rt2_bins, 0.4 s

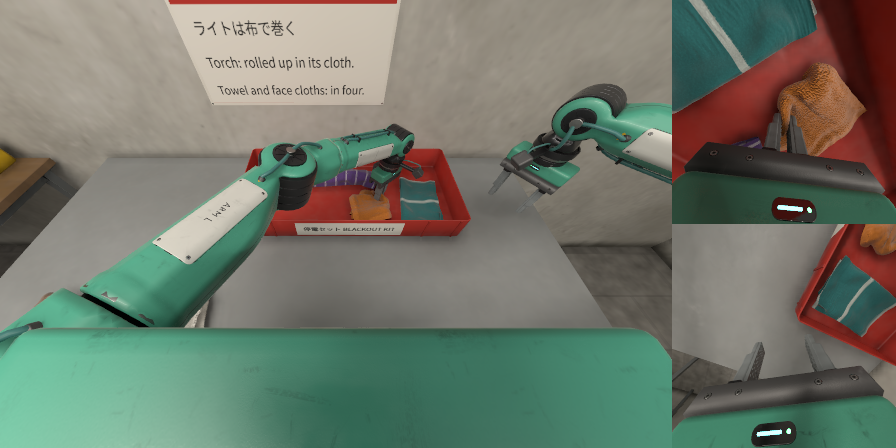R 485 -415 219, -1 0 -100, 82 57 0, 60. L 659 -153 37, -10 10 -99, -70 70 14, 9. Base. Head 0 55. Camera 127 -4 627, 57 0 -82, 0 -100 0

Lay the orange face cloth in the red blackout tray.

0 128 128 128 128 128 128 115 117 141 159 124 126 122 240 128 128 128 128 128
